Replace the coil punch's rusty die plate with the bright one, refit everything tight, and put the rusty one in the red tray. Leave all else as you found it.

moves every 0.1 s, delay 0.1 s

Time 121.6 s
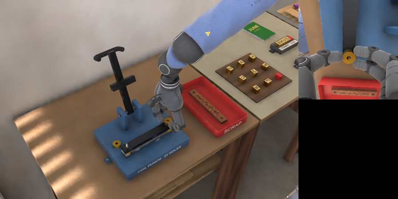C545 R520725446500600500435500576019t500478659i515519660m485520660e611570450

Rt500505496i500495498m500496498
R500499499t500514493i500490495m500490495
R500499498500507500500t500513493i500491495m500491495
R499498499500525500500t500512494i500491495
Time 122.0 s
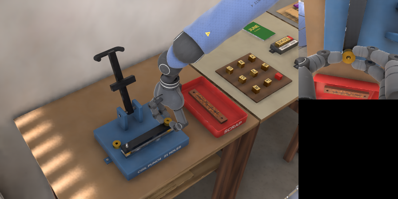C545 R521725446500600500434500575016t500479658i515517659m485517658e612570450

R499498499500542500500t500512494i500491495m500492496
R499498499500549499500t500513493i500490494m500490495e501511519
R499498499500551499500t500514492i500489494
R498499499500551499500t500517491i500486493m500487494e502512519
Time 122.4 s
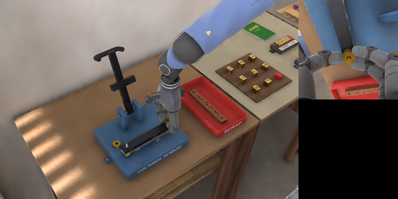C545 R520725446500600500488500599015t500479658i515516659m485517658e613574458

R499499500500551500500t500516492
R499498500500551500500t500515492i500488494m500488495
R499499500500551500500t500514493e502513519
R499499500500550500500t500513494i500490495m500490496
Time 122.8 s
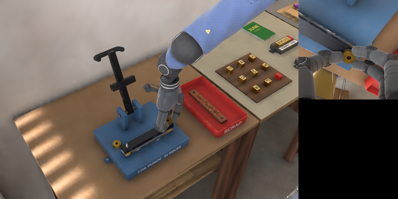C545 R520725446500600500559500581014t500480658i515516660m485517659e614579465

R499499500500551500500t500512494
R499499500500551500500i500491495m500491496e502515519
R500499500500550500500t500510495i500492496m500492496
R500499500500550500500m500492497e501513516
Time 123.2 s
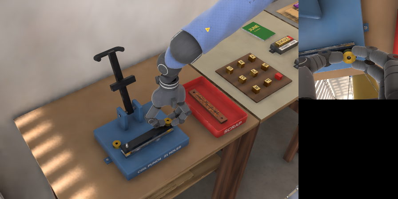C545 R520725446500600500598500519015t500480658i515516660m485517659e615585472

R500499500500550500500t500509496i500493496m500493497
R500499500500551499500e500514515
R500500500500551499500
R501500499501550500500e501514514
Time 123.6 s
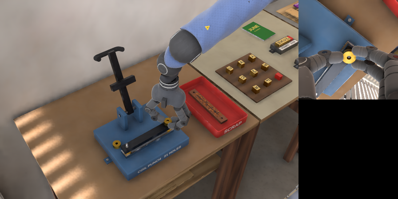C545 R520725446500600500585500447015t500480658i515516660m485517659e615590479

R501500499501550500500
R501500499500550499500e500514513
R501500499500550499500
R501500499500550499500e499513511
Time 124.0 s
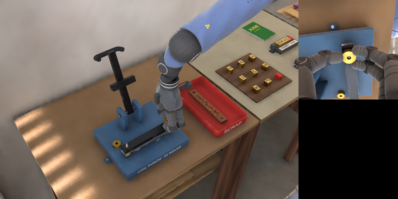C545 R520725446500600500526500403015t500480658i515516660m485518659e615596484

R501500499500550499500
R501500498501550499500
R501500498501550499500e499513510
R500500498500549500500
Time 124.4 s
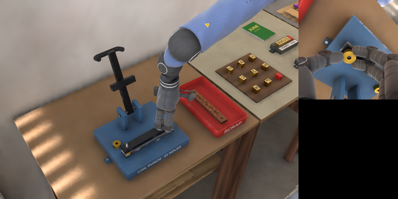C545 R520725447500600500453500412015t500480658i515517660m485518659e615601488

R500500498500548499500e499513510
R500500498500548499500
R500500498500548499500t500509496i500491496m500491496e497512508
R500500498500548499500t500506497i500494497m500494497
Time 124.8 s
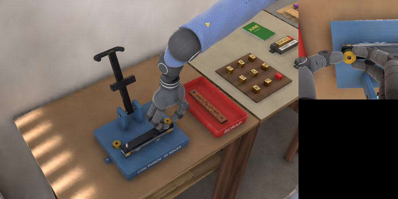C545 R521725446500600500407500464015t500480658i515517660m485518659e615606492

R500500498500548499500t500502499i500499499m500499499e497512507
R500500498500547499500t500499500i500501500m500501500
R499500498500520500500t500498500i500503500m500503500
R499500499500481500500t500497500i500504500m500504500e500497498
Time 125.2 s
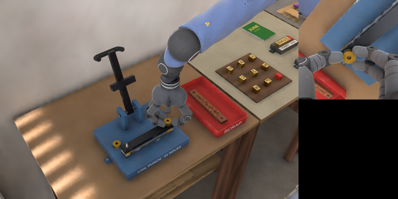C545 R521725446500600500405500530017t500478658i515518660m485518659e615610495

R500499499500458500500t500495500i500507500m500506500
R500498499500452500500m500504501e501489493
R500499499500451500500t500497500m500503501
R500499499500452501500t500499500e501490493
